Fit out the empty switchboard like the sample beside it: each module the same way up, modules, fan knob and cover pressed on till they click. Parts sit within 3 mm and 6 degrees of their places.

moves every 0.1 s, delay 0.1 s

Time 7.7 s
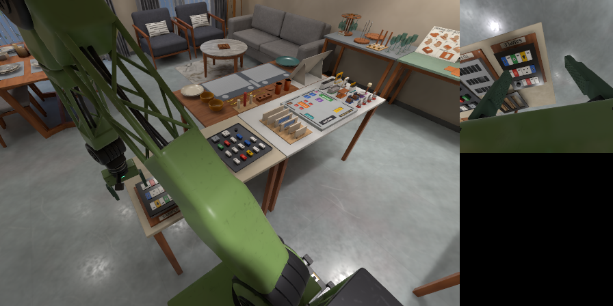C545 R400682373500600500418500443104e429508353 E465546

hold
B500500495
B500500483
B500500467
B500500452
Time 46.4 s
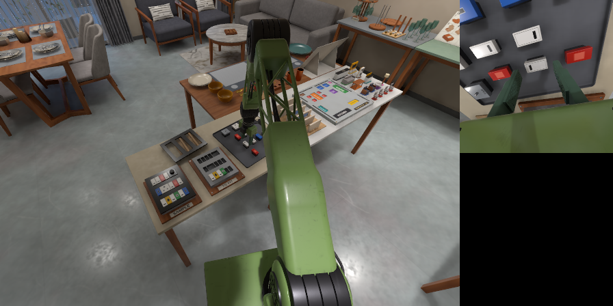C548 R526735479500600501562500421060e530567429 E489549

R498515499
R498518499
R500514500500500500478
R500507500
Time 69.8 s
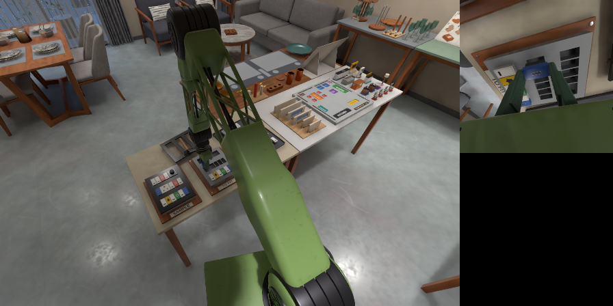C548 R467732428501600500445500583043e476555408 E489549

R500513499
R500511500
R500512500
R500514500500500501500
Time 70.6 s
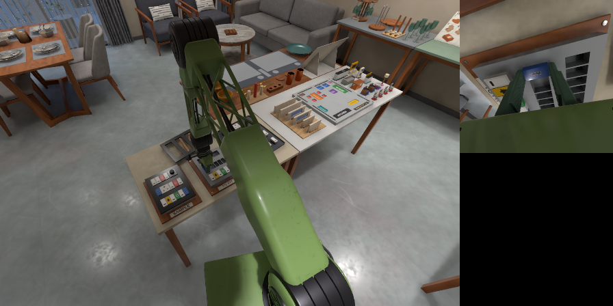C548 R466739428500600500445500583044e474561411 E489549

R500500500
R500499500
hold
hold
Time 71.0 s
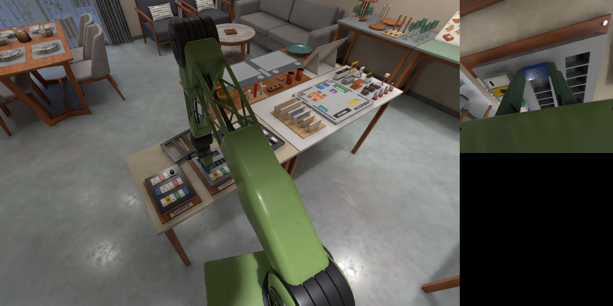C548 R467738428500600500445500583044e475561411 E489549

R500499500500500500510
R500499500500500500509
hold
hold
R501492502500500500507
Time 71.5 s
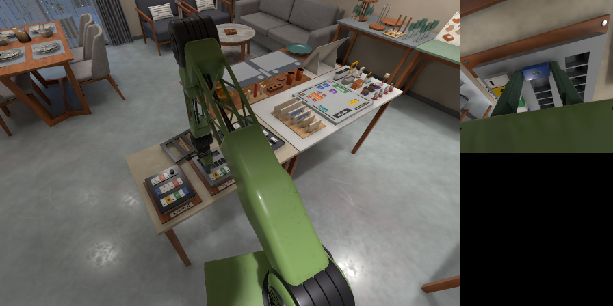C548 R467738428500600500445500583053e475561411 E489549

R502479505
R508475516
R516482533500499500500
R523491548
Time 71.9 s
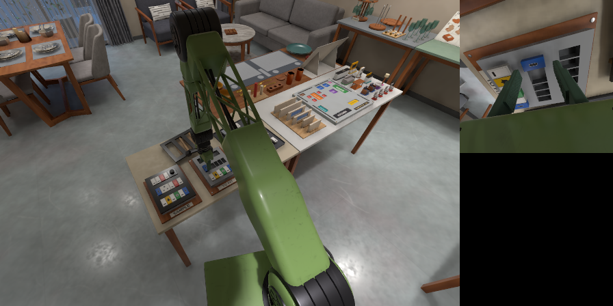C548 R468731431500600501444500583060e478555410 E489549

R527496554499499500500
R528499557500499500500
R527501558500499500500
R527500558500498500500
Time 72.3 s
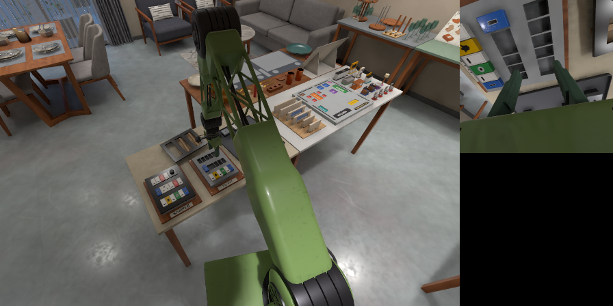C548 R479729454500600500443500582060e492557416 E489549

R528500558
R528501558501499500500
R528501557501499500500
R528501557501499500500
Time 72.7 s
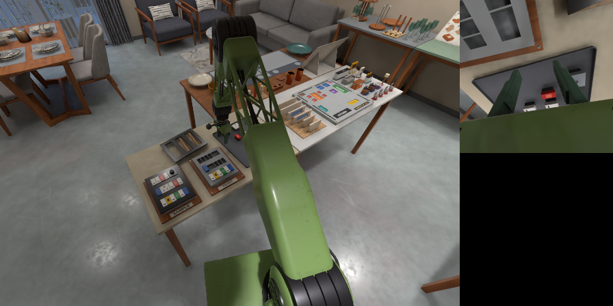C548 R492729482500600499441501581060e508567426 E489549

R528500558501499500500
R526501555501498500500
R524502551
R521504544501499500500
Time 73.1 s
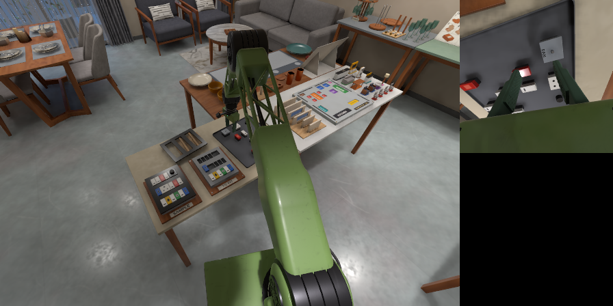C548 R503729504500600499440500580060e516577431 E489549

R517509536
R511512524
R505514512
R502511504500499500500
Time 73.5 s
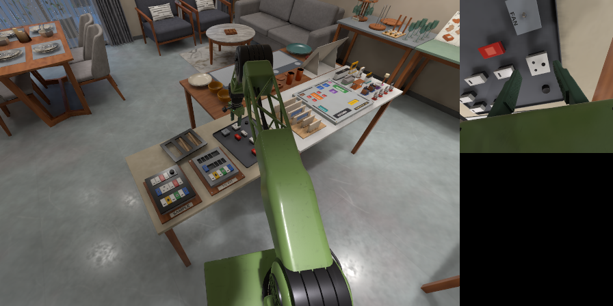C548 R511733520500600500439500579060e522591436 E489549

hold
R500501500
hold
hold
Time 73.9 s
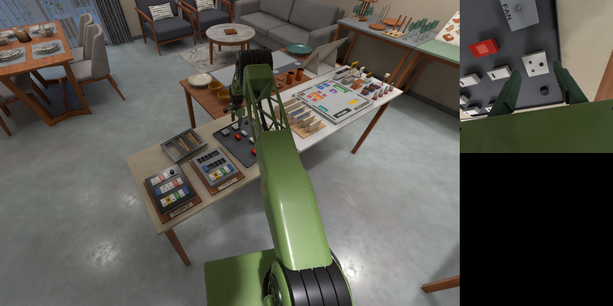C548 R511735520500600500438500579060e522593437 E489549

hold
R500507500
R500515500501500499500
R500518500
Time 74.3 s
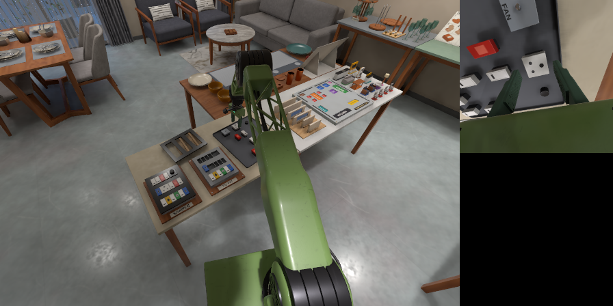C548 R511738520500600500438500579060e522595437 E489549

R499514500500500500478
R500508500
hold
hold
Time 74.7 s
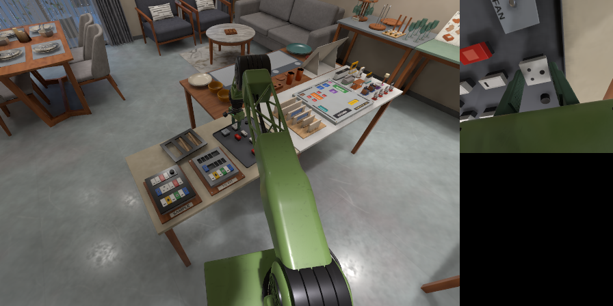C548 R511742520500600500438500579044e521598438 E489549

hold
hold
R500499500500500500493
hold
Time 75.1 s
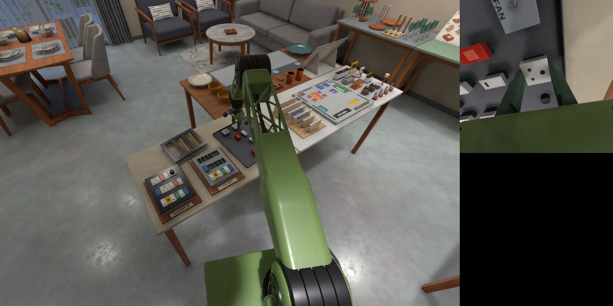C548 R511742520500600500438500579044e521598438 E489549

R500500500
hold
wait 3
R500486500
R499471497
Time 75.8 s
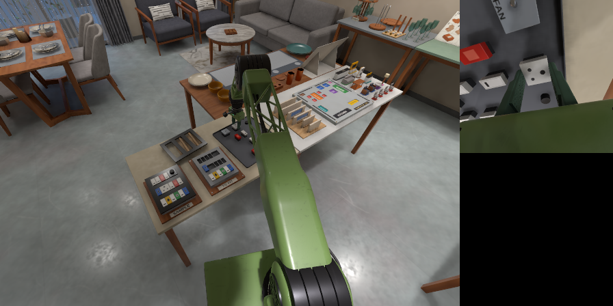C548 R511742520500600500438500579043e522598438 E489549

R494463485500501500500
R487467471
R481477458500501500500
R478488448
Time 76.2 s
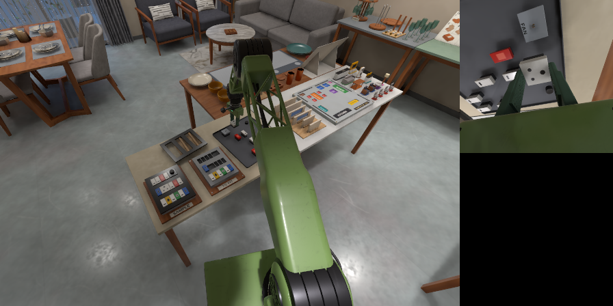C548 R507727512500600501439500579043e520583433 E489549

R476497443499501500500
R475500443499502500500
R475500443
R476500443499501500500
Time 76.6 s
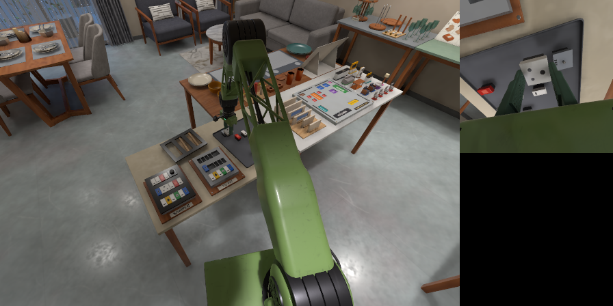C548 R496726484500600501441499581043e509564424 E489549

R475500443499501500500
R475501443499502500500
R475500443
R476500444499501500500
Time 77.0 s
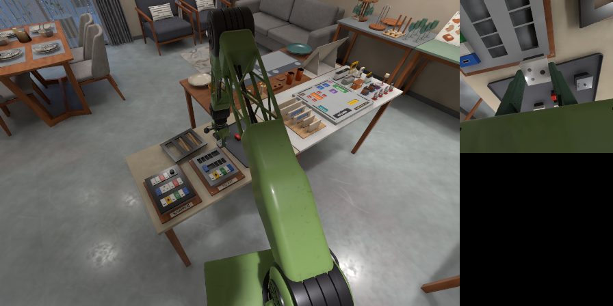C548 R486726462500600501442499582043e501557419 E489549

R478500448
R480501452500501500500
R483502460500502500500
R486502468
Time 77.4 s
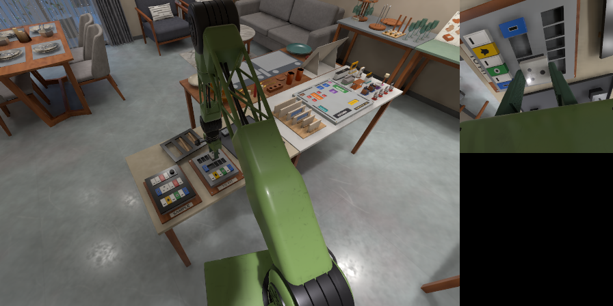C548 R476726439500600501444499583043e487551411 E489549

R491505480
R496508490
R499506496499500500500
hold
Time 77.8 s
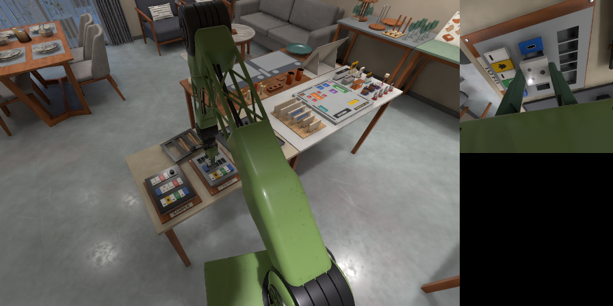C548 R474729432500600500444500583043e483552410 E489549

hold
hold
R500508500
R501516500
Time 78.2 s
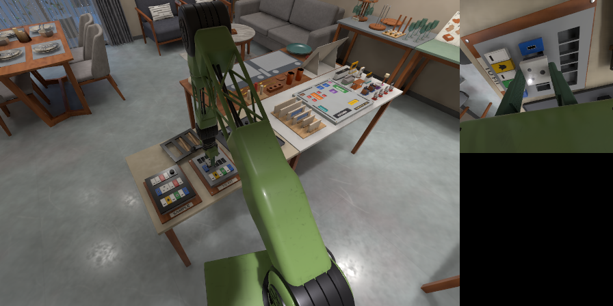C548 R474730433500600500444500583043e483553411 E489549

R500517501
R500513501
R500510500
R500513500
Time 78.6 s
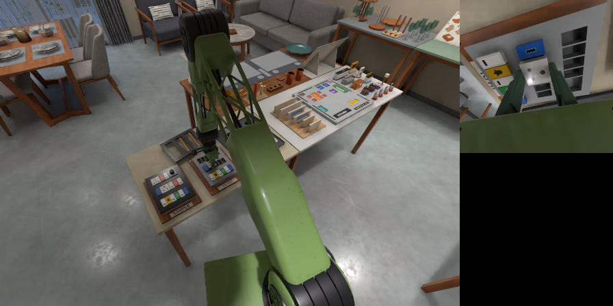C548 R474736433500600500444500583043e482559414 E489549

R500513500
R500512500
R500512501
R500512501500500500504
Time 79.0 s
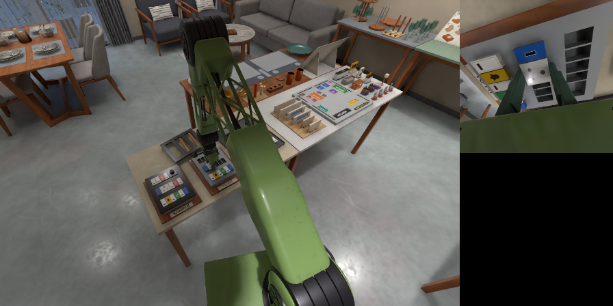C548 R474738433500600500444500583043e481562415 E489549

R500507501
R500501501
R500500501
hold
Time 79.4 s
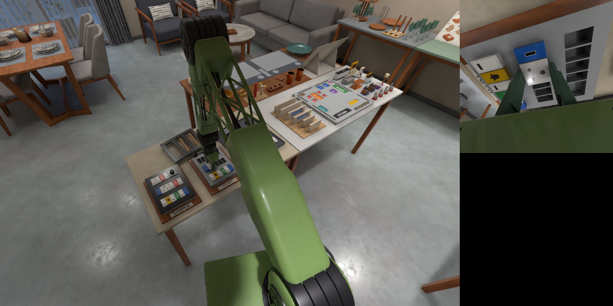C548 R474738433500600500444500583044e482561414 E489549

hold
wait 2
R500500501500500500510
R500500501500500500509
hold
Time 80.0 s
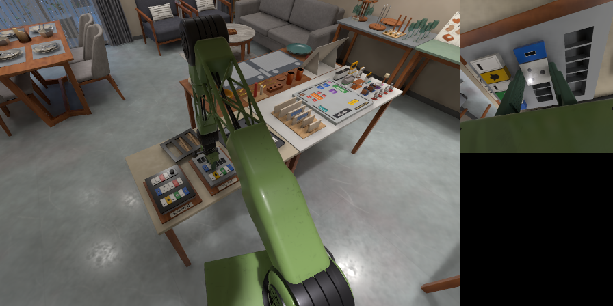C548 R474738433500600500444500583046e482561414 E489549

hold
R501493501500500500507
R503480503
R512475510
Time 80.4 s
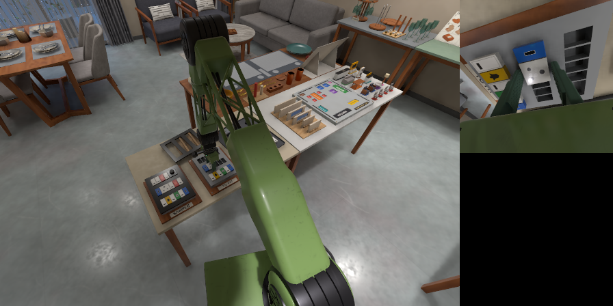C548 R474736433500600500444500583056e483557413 E489549

R526481522500499500500
R538490533
R544496537500499500500
R545499538500498500500
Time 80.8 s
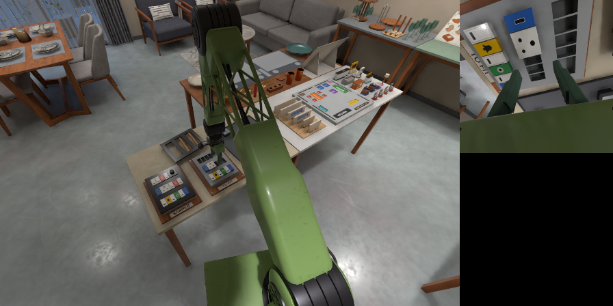C548 R484729442500600500444500583060e493554415 E489549

R545500539
R546500540500499500500
R546499540501498500500
R546500540
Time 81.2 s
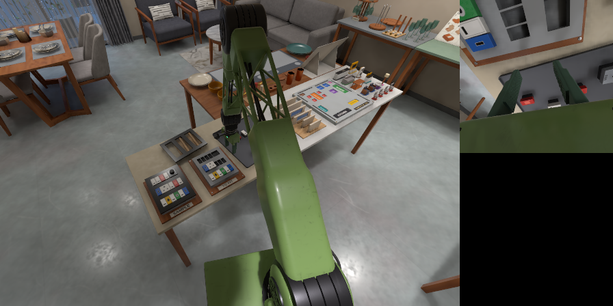C548 R504729459500600500442500581060e512556422 E489549

R546500539
R544501538500499499500
R541502535500498499500
R535504530500498500500
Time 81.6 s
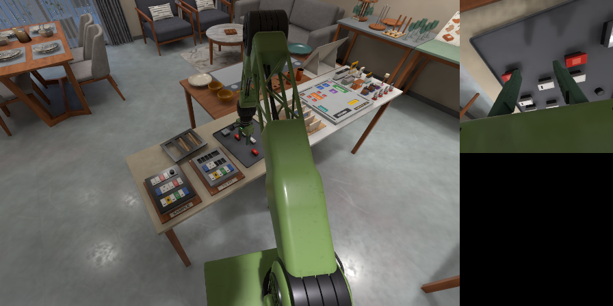C548 R524729476500600500440500580060e528561426 E489549

R528508524
R518512516501499500500
R508514508
R503511502
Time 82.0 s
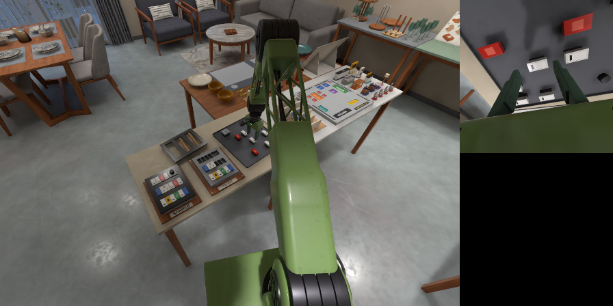C548 R536732487500600500438500579060e538568430 E489549

hold
hold
hold
hold
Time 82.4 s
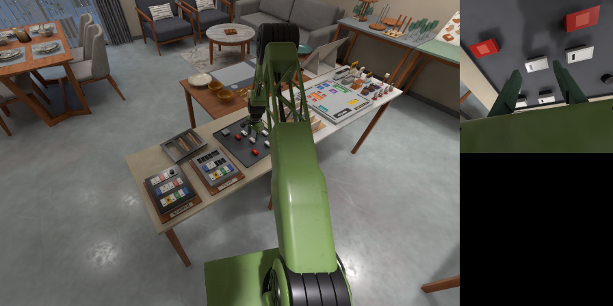C548 R537735487500600500438500579060e539570431 E489549

R500508501
R500515502
R500517501
R500514500500500500478
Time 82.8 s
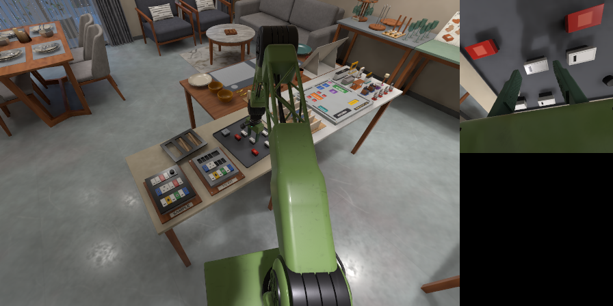C548 R537738488500600500438500579060e539573432 E489549

R500508500
hold
hold
hold
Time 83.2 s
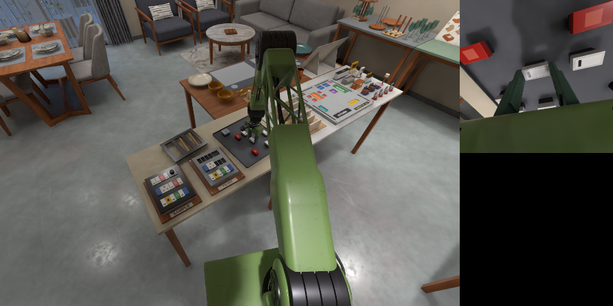C548 R537742488500600500438500579044e538576433 E489549

hold
R500500500500500500493
hold
hold
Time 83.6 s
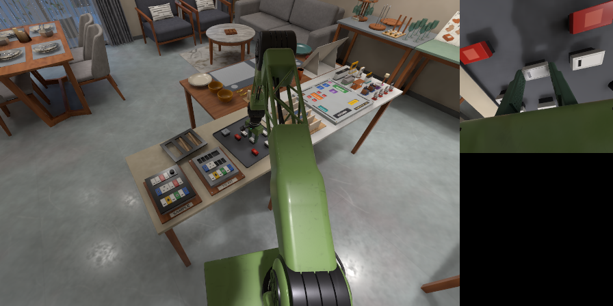C548 R537742488500600500438500579043e538576433 E489549

R500485500
R497469497
R486462487
R473467476499501500500
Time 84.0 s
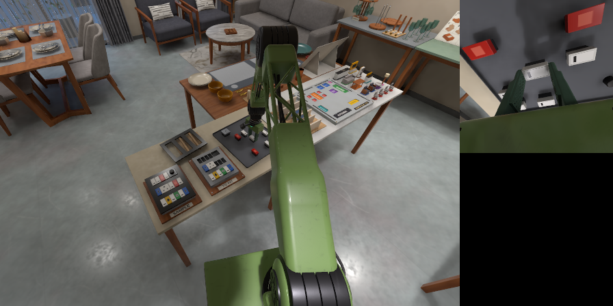C548 R536733487500600501438499579043e537567430 E489549

R461479466
R454490458500502500500
R450498455500502500500
R450500455499502500500
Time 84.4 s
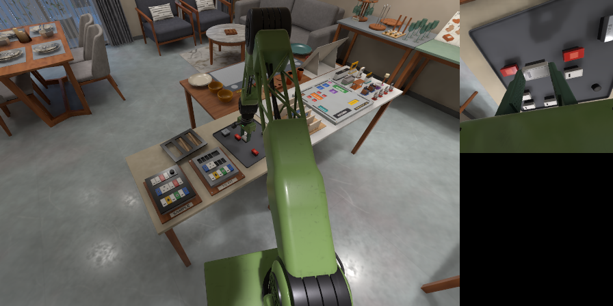C548 R521726473500600501440499580043e526557424 E489549

R450500456499502500500
R451501457499502500500
R454501459500502500500
R459501462500502500500
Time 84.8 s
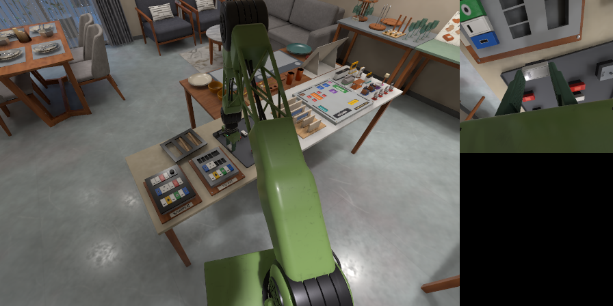C548 R497726452501600500443500582043e503552417 E489549

R465501468
R472502476499501500500
R482505485
R491508491
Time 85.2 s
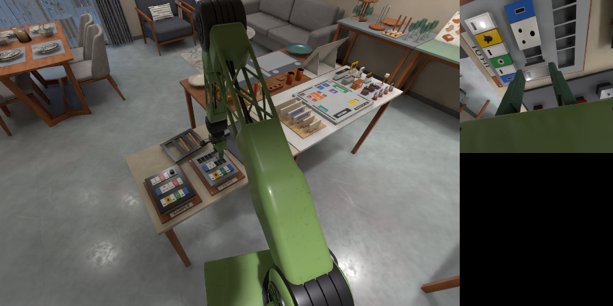C548 R483726439501600500444500583043e491551413 E489549

R497506497
R499502500
R500500500
hold
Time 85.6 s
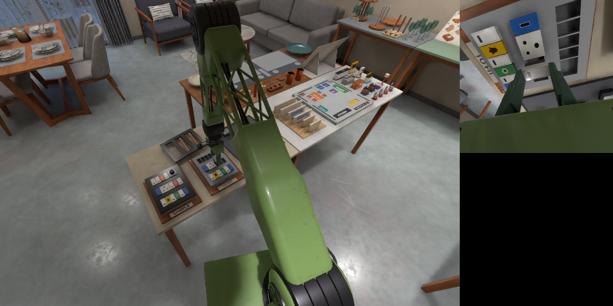C548 R481728438501600500444501583043e490553413 E489549

R500501500
R501508500
R501515500501501501500
R501517500
R500513500500500500500
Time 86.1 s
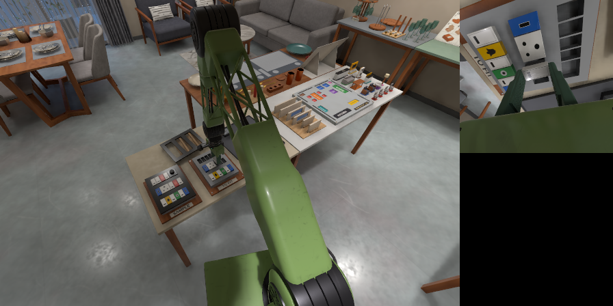C548 R481732438500600500445500583043e490555415 E489549

R500511500
R500511500
R500513500
R500516500
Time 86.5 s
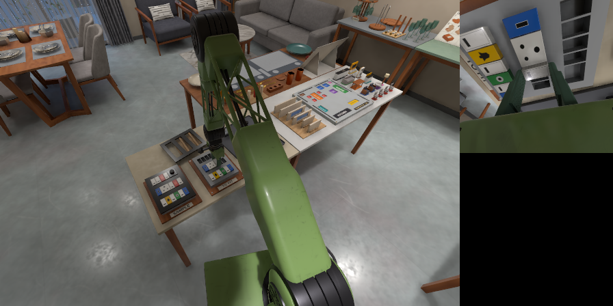C548 R481737438500600500445500583043e489560417 E489549

R500515500
R500515500
R500506500
R500500500
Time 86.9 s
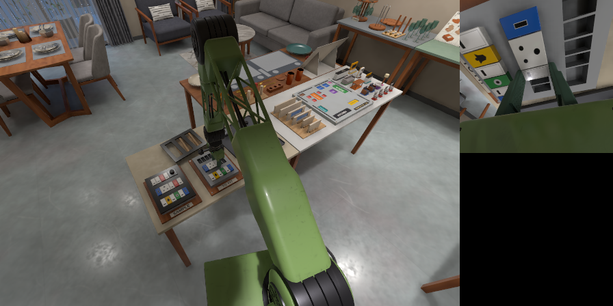C548 R481739438500600500445500583043e489562418 E489549

R500499500
hold
hold
R500499500500500500510
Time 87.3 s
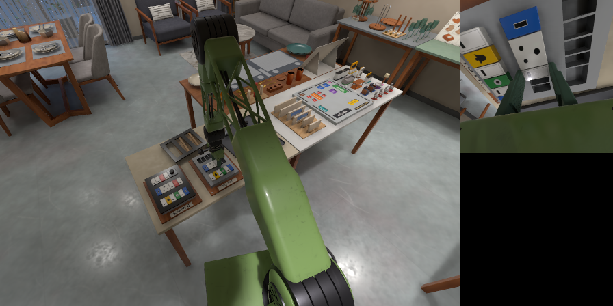C548 R481738438500600500445500583043e489561417 E489549

hold
hold
hold
R502492501500500500506
